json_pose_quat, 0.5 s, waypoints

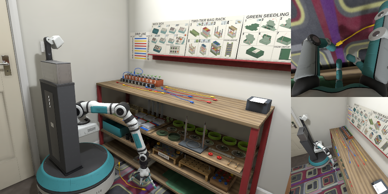R 325 -451 85, 0 0 -100, 90 43 0, 39, tips 0 -28 132, 113 -36 130, 16 22 133, -17 21 133, -111 -36 131. Base. Camera -622 -1312 1173, 71 65 -27, 68 -74 2
{"arm": {"position": [0.325, -0.451, 0.085], "rotation": [0.001, -0.536, -0.844, -0.001], "gripper": 0.039, "thumb": [0.000, -0.028, 0.132], "index": [0.113, -0.036, 0.130], "middle": [0.016, 0.022, 0.133], "ring": [-0.017, 0.021, 0.133], "little": [-0.111, -0.036, 0.131]}, "base": [0.000, 0.000, 0.000]}

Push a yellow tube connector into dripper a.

{"arm": {"position": [0.334, -0.451, 0.022], "rotation": [0.002, -0.539, -0.842, -0.001], "gripper": 0.037, "thumb": [0.000, -0.027, 0.133], "index": [0.113, -0.036, 0.129], "middle": [0.015, 0.021, 0.133], "ring": [-0.016, 0.022, 0.133], "little": [-0.113, -0.037, 0.129]}}
